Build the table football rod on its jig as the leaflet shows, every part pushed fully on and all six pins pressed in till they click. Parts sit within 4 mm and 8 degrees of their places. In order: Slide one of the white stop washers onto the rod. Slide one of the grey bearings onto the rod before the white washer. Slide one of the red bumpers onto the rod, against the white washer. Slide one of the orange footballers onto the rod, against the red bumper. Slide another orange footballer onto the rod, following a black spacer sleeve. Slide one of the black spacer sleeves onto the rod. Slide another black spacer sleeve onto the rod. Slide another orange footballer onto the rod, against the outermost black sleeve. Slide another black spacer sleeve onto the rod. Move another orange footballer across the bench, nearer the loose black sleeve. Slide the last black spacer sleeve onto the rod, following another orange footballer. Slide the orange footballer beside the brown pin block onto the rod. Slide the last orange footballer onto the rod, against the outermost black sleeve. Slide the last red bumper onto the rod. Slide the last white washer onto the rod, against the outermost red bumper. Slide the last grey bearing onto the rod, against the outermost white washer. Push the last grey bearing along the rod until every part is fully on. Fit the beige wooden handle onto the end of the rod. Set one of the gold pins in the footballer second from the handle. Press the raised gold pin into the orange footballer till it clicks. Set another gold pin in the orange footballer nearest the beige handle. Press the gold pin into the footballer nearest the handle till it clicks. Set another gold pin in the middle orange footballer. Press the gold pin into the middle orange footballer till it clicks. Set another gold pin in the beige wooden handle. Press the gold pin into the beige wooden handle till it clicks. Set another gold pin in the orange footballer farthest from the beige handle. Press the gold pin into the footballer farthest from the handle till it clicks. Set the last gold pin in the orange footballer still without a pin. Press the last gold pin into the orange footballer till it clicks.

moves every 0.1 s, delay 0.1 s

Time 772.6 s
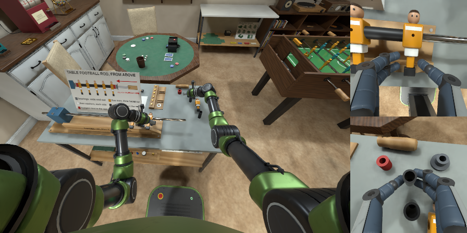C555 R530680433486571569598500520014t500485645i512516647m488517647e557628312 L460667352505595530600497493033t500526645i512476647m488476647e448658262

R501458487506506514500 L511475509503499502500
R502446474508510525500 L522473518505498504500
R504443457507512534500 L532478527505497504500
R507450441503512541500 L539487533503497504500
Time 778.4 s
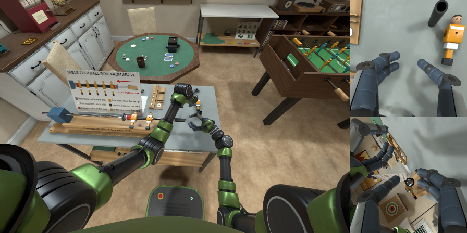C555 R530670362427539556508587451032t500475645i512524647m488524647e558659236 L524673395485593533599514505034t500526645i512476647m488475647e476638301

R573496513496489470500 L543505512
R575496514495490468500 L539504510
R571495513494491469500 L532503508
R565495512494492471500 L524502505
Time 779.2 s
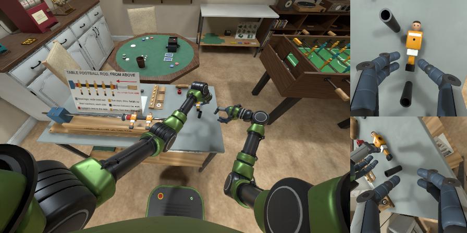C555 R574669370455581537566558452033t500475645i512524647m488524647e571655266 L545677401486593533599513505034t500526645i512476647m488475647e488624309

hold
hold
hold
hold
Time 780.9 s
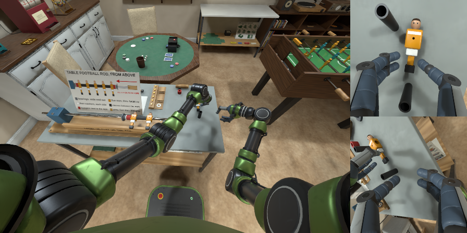C555 R576669370459584535569554452033t500475645i512524647m488524647e573654268 L545680401486593534599513504034t500526645i512476647m488475647e488625309

L499513499
hold
hold
hold
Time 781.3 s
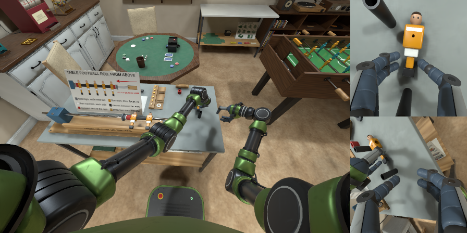C555 R576669370459584535569554452033t500475645i512524647m488524647e573654268 L545686401486593534599513504034t500526645i512476647m488475647e488624309

hold
L499499499
hold
hold
L499498499
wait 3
Lt500496500i500505500m500504500
Lt500495500m500505500
Lt500495500i500505500m500505500
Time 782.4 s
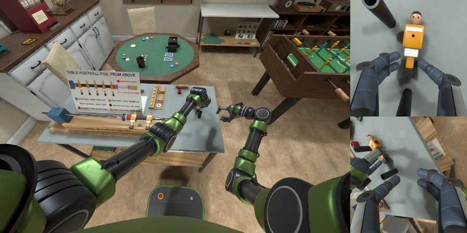C555 R576669370459584535569554452033t500475645i512524647m488524647e573654268 L545686401486593534599513504032t500525645i512476647m488475647e488624309

Lt500495500i500505500m500505500
Lt500495500i500505500m500505500
Lt500495500i500505500m500505500
Lt500501500i500501500m500505500
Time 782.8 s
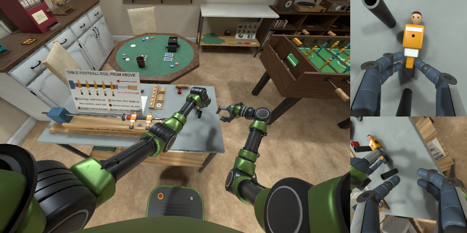C555 R576669370459584535569554452033t500475645i512524647m488524647e573654268 L545686401486593534599513504020t500519645i512482647m488482647e488624309

Lt500499500i500502499m500501500
Lt500493497i500506497m500504498
Lt500486495i500510497m500507497
L499498499t500482492i500513495m500511495
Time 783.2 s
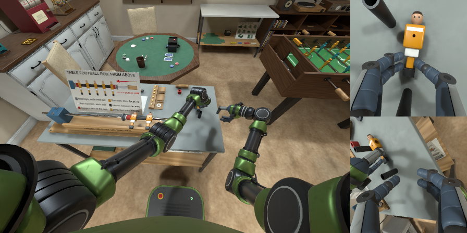C555 R576669370459584535569554452033t500475645i512524647m488524647e573654268 L545686401486593534599513504017t500518646i512484647m488484647e488624309

L499494499t500484494
L499489498m500512496
L498480497501500499500i500514495
L496471494503500497500
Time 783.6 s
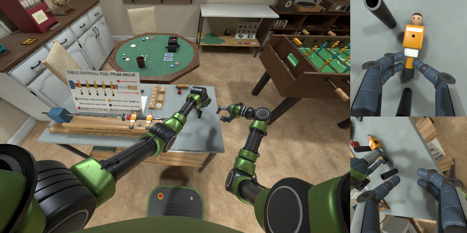C555 R576669370459584535569554452033t500475645i512524647m488524647e573654268 L545684401486593534599513504014t500516645i512484646m488484646e488625309

L492457487506500495500t500489496i500508498m500511496
L487448477509500493500t500492497i500507498m500510496
L484450461508500494500t500490496i500508497m500511495
L483460447504501496500t500489495i500509496m500512495
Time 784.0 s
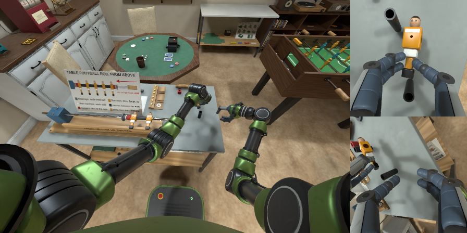C555 R576669370459584535569554452033t500475645i512524647m488524647e573654268 L544672398491591540600508504013t500515644i512486646m488484647e484632303

R495498501500499497500 L483475437500502499500t500487495i500511496m500513495
R490498503499498494500 L483488432497503501500m500512496
R482497507499496490500 L481499431495503503500i500512495
R475497509498495486500 L480505431493502504500i500513494m500510496
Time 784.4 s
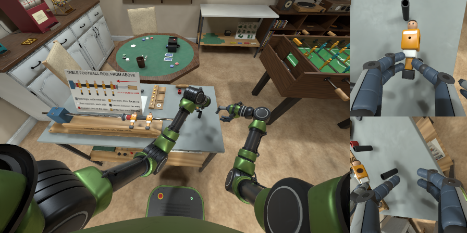C555 R575669371461585535571552453033t500475645i512524647m488524647e572654269 L538661379495590543600504503011t500514644i512485647m488486646e478644290

R467496512497493481500 L478510436492502505500
R461495514496492478500 L478513442492501505500
R457494516496491476500 L480513454493501505500
R456494516497491476500 L483512465494501505500
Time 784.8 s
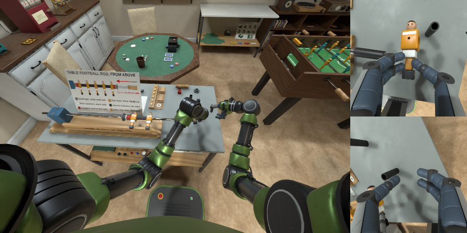C555 R566668375476592530583535457033t500475645i512524647m488524647e569653274 L532664358492593536600509499011t500514644i512484647m488486646e472651278

R457494515498492478500 L489507479
R460496513499493480500 Lt500491497i500512496m500507497
R466499510499495484500 Lt500493498i500510496m500506498
R474502508500496488500
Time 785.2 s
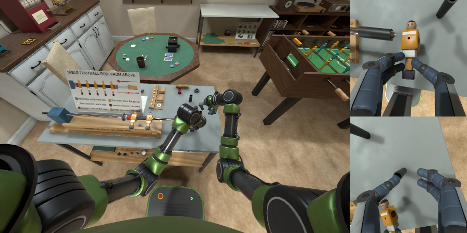C555 R553667380499597525593511465033t500475645i512524647m488524647e563650281 L528667348488594531599513498011t500514644i512484647m488486646e469654272

R484502504
R492501501500499497500
hold
R499499499
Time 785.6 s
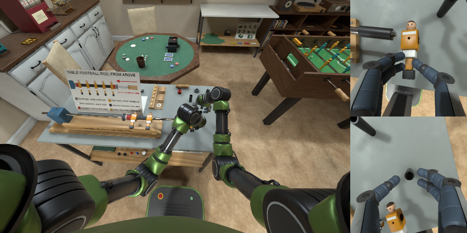C555 R546668382508596525595500468033t500475645i512524647m488524647e559649284 L528667348488594531599513498012t500515645i512485647m488486646e469654273

hold
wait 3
R501499499
hold
hold
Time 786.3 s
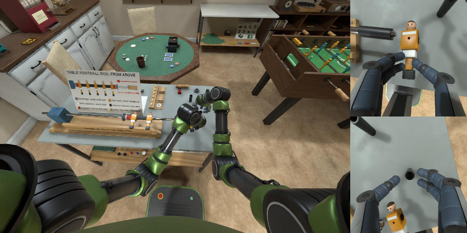C555 R546668382508597525595500468033t500475645i512524647m488524647e559649284 L528667348488594531599513498012t500515645i512485647m488486646e469654273

hold
hold
R499507499 L499500499505502503500
R499515500500499500500 L499500499510504505500
R499525499 L499500498514506508500
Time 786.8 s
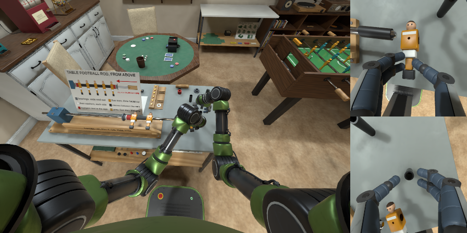C555 R546668382508596525595500468033t500475645i512524647m488524647e559649284 L528667348488594532599514498012t500515645i512485647m488486646e469654272

R499529499 L499499498515507508500
R499527499 L498500498515508509500
R499522499 L498500499514508508500
R499512499 L495500500510505506500
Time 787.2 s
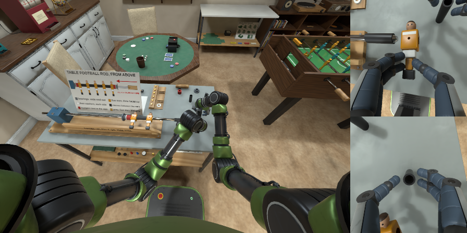C555 R546677382508597525595500469033t500475645i512524647m488524647e559651281 L527667349482586548597524493012t500515645i512485647m488487646e468655268

R500506499 L493500500
R500501499 L489499500
L487500499
L485500500
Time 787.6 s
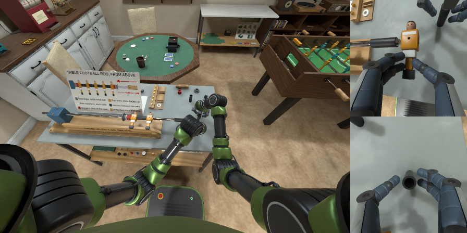C555 R546681382508597525595500469033t500475645i512524647m488524647e559651280 L525667349480581556595530491012t500515645i512485647m488487646e465656265

L484499500
L479499500
L472499501
L461500501
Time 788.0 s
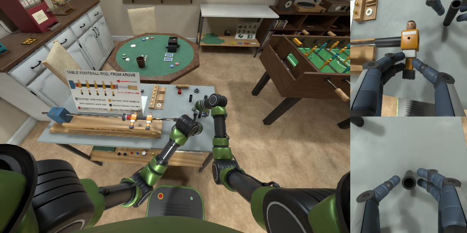C555 R546681382508597525595500469033t500475645i512524647m488524647e559651280 L520667349480581556595530491012t500515645i512485647m488487646e463657263

L451500502
L441500502
L435500503
L433499503
